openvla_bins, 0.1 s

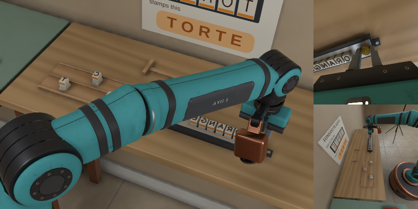R 260 89 1126, -2 70 71, 87 37 -34, 25. Camera 897, 2 -70 -71

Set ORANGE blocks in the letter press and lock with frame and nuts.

128 128 128 128 134 134 46
